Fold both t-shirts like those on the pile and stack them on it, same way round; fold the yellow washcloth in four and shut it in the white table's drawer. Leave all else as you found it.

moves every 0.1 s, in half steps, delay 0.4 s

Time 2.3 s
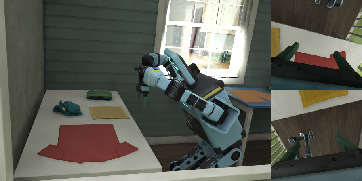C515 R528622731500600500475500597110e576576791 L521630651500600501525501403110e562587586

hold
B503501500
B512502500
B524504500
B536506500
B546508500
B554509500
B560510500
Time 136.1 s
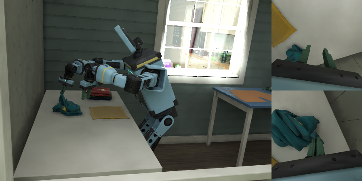C515 R364647733470594485405471508002e422594806 L425631658483598510450500414039e503590619

R514426495486510509500
R514424495486510509500
R516424493486508509500e505460518
R516424493487510511500
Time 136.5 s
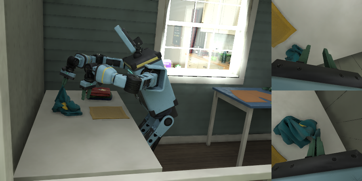C515 R366631732465592482406467512002e422586810 L425631658483598510450500414039e503590619

R516424493485510511500
R516424493484510509500
R514424495486508509500
R514424495486508509500
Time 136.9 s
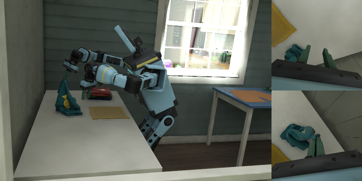C515 R369615731458587475410462522002e423579815 L425630658482598510450500414039e504590618

R514424493487510511500
R514424493487510511500e512464505
R514426493486510509500e512466503
R514428495484508509500e510470503
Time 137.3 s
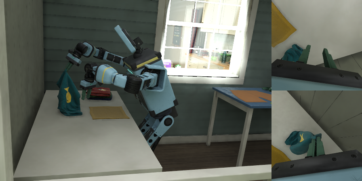C515 R372599729449581469415459533002e424572818 L425630658482598510450500414039e504590618

R512428495482506509500e511474509
R510430497482506509500
R510430497482506509500
R510430495484506509500
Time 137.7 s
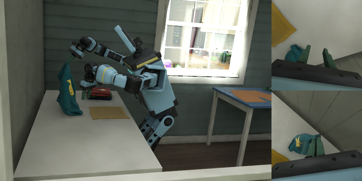C515 R375582728441573465421457543002e427565819 L425630658482598510450500414039e504590618

R510430495482506509500
R510432495482508507500
R510430497482508509500e514472499
R510430495484506509500e516470499
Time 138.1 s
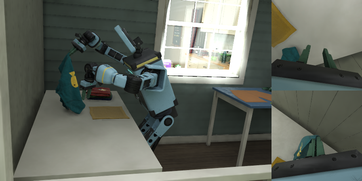C515 R378567727435564459426458552002e429560820 L425630658482598510450500414039e504590618

R510430497482506509500
R510430497482506507500
R510432497482506509500 L500502500
R510432497482506509500
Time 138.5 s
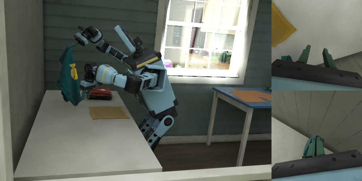C515 R380552726429555455431460561002e431555820 L425630658482598510450500414039e504590618

R510428497482508509500
R510428497484508507500
R508436498484506507500e518474491
R506460498
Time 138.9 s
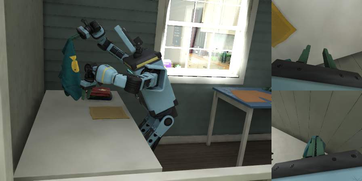C515 R382537726424545452436464568002e434551819 L425630658482598510450500414039e504590618

hold
R500500500500500502500
L500500500
hold
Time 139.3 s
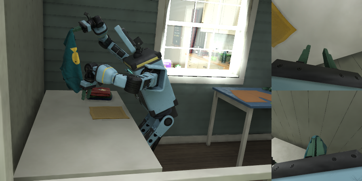C515 R384522725420534451442470575002e437545816 L425631658482598510450500414039e504590618

hold
hold
hold
hold
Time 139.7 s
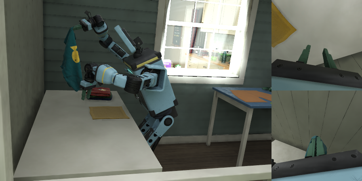C515 R385520725419533451442470576002e438545816 L425631658482598510450500414039e504590618

hold
hold
hold
hold
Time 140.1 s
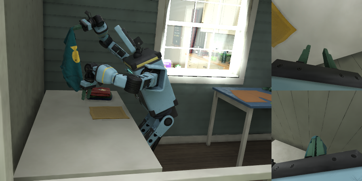C515 R385520725419533451442469576002e438545816 L425631658482598510450500414039e504590618

hold
hold
R500500500
hold
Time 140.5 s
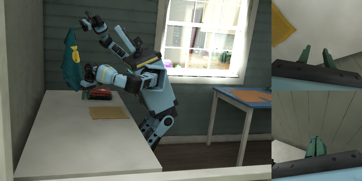C515 R385520725419533451442469576002e438545816 L425631658482598510450500414039e504590618

hold
hold
hold
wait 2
R502500502498498500500 L500498504502504500500
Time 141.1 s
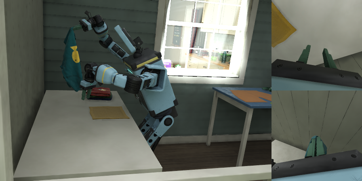C515 R385521725419533451442469576002e438545816 L425631658482598510450500414039e504590618

R506500502498494500500 L498496506504506502503
R510502503500490500500 L496494508506508504500
R512502505500486500500 L496494508508510506500
R514502505500484500500 L497492510510512505500
R514502505500482500500 L497490514510512505505
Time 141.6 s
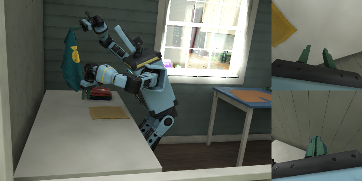C515 R385521725420532450441470575002e437545817 L425630658482598512448501415040e504590618

R516504507500480500500 L497490514510514505500
R518504507500478500500 L497490516512516507500
R520502507500478500500 L495488516514518507500
R522504507500476500500 L495486518514518507506
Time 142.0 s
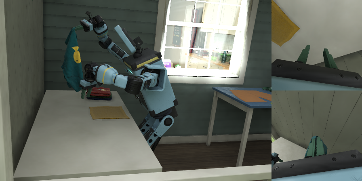C515 R388521726425532442434470568002e436547821 L424629661479596519442504419047e505591618

R523504509500474500500 L493486520515520509500
R523506509498472500500 L493486520517520509503
R525506509498470500500 L495486520517520509500
R527506508500470500500 L493486522517522511503
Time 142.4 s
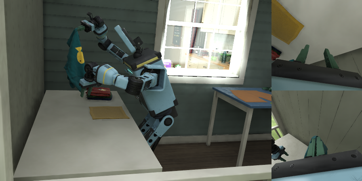C515 R392522727436533431424469557002e434551826 L423626664478592531432508427053e505592618

R527504508500470500500e493522516 L493486522517522511500
R527506508500470500500e495520514 L493484522517522509504e494504504
R525506511500470500500 L493484522519524509500e490506505
R527504510500468500500 L493484522519524511503e490508505
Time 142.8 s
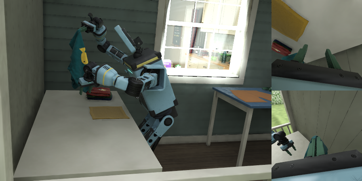C515 R397523729451532419413470540002e432557831 L422623669477586545421511440060e505594618

R525508509500468498500 L495486522517522511500
R527506508500470500500 L493484522517522509504
R527506508500472500500 L493486522517522509500
R525506509500472500500 L493486520517520509500
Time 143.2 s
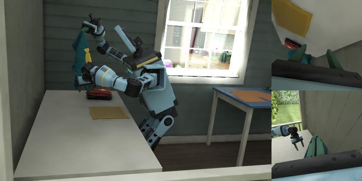C515 R403524731470532410407469520002e430561834 L421620673480578560411511456067e504596618

R522506507500474500500 L495486518517520509500
R522504507500474500500 L495486520514520507505
R520504507500476500500 L495486518512518507500
R518504507500478500500 L495488516512516507500
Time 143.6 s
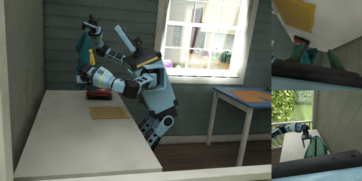C515 R408526733491532406405470499002e428566834 L419616678486568572404509472070e500598620

R518504507500480500500 L497490514512514507500
R516504505500480500500 L497492514512512505503
R514502505500482500500 L497492512510512505500
R512502503502486500500 L497492510508510506500
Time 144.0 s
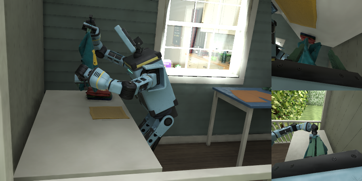C515 R413527735508532406407470481002e426570831 L418613682493560580401506487075e496601622

R510502503502488500500 L496494508506508504500
R508502502500490500500 L498496506504508502500
R506500502 L500498504502504502500
hold
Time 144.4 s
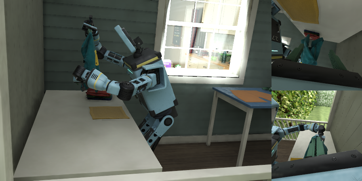C515 R416528736521532408410470469002e425572829 L418611685498552585400502497078e493603624

R500500500
hold
hold
hold
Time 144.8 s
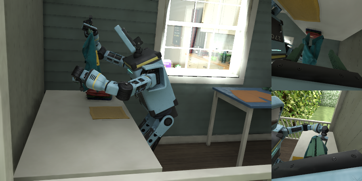C515 R418528736526533409412470464002e425572827 L417611686501550587400500501078e491604626

hold
hold
hold
hold
hold
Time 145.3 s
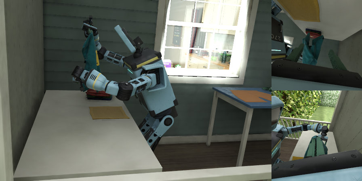C515 R418528736526533409412470464002e425572827 L417611686500550587400500500078e491604626

hold
hold
hold
hold
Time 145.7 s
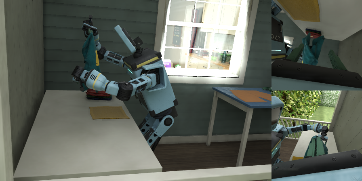C515 R418528736526533409412470464002e425572827 L417611686500550587400500500078e491604626

hold
hold
hold
hold
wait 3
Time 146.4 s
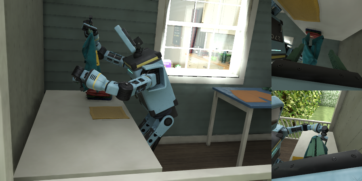C515 R418528736526533409412470464002e425572827 L417611686500550587400500500078e491604626

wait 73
R502500502500496500500 L500498504502502500500
R502500504500494500500 L503498510504506498500
R502502504500490500500 L507500516506508498500
R504502504500488500500 L509500518508508498497
R506502506500486500500 L509498522510510497500e494502504
R506502506500484500500e500498492 L509498524512512497495e488506509
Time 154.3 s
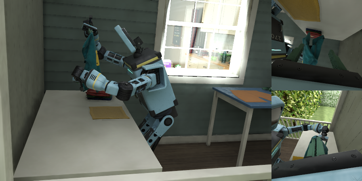C515 R418528736528533410412470462002e425572827 L418610687501549587400500502078e491604626

R506502508500482500500 L510498527512514497500
R507502510500480500500 L512498529514514497497
R506504508500480500500 L514498531514514497500
R508502508500478500500 L514498531514516497500
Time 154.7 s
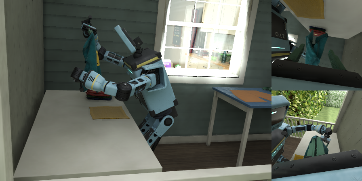C515 R419529737536533412416470455002e425573825 L419610691508544590400501509073e489605627

R508502508500478500500 L514498533516516497500
R508504508500478500500 L514498533516516497495
R507504510500480500500 L514498531514516497500
R506502508500480500500 L512496529512514497500
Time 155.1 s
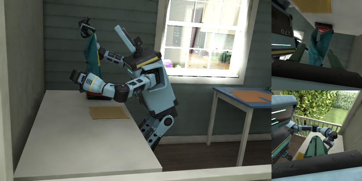C515 R420529739548533418424470443002e425572821 L422610697519534592402502519070e486608630

R506502508500482500500 L512496527512514497500
R508502506500484500500 L511498525512512497496
R506502508500486500500 L509498522512510497500
R504502506500486500500 L507498520510510497500
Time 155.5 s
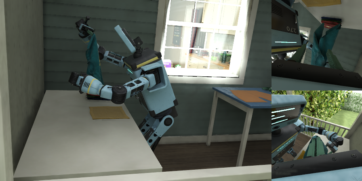C515 R422530741560533427433470432002e425571816 L425609704531524592405502531065e482612634

R504502504500488500500 L507500516506508498500
R504500502500492500500 L505500512504506500500
R502500502 L502500506
hold
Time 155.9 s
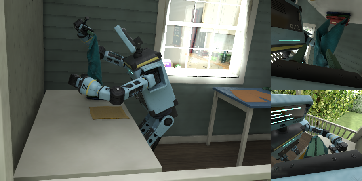C515 R423530742568533434442470425002e425570812 L427608709539515591408500539061e479615638

L500500500
hold
hold
hold
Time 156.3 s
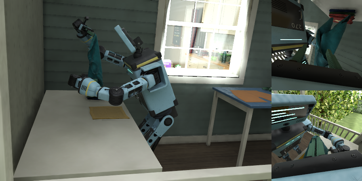C515 R424531743571533438446470422002e426569810 L428608711542513590410500543061e478617640

hold
hold
hold
hold
hold
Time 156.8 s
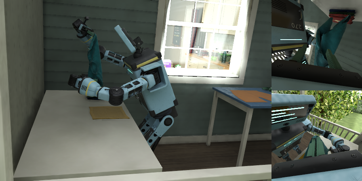C515 R424531743571533438445470422002e425569810 L428608711542513590410500543061e478617640

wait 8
L513508511500500498493
L525518523500500498487
L532522526e518530495
L531522524500500500494e518528495
L529520524e518522493
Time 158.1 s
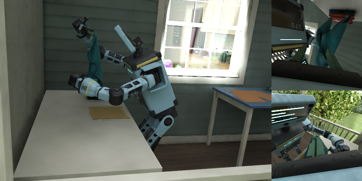C515 R424531743571533438445470422002e425569810 L428609712542513590410500543061e478617640

L527518524e514516493
L523516525e510514497
L519514525e508510500
L517510525
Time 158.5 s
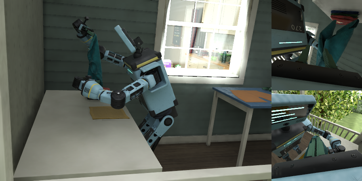C515 R424531743571533438445470422002e425570810 L435613717542513590410501543042e481622639

L515508525
L513508525
L515510525
L515508525
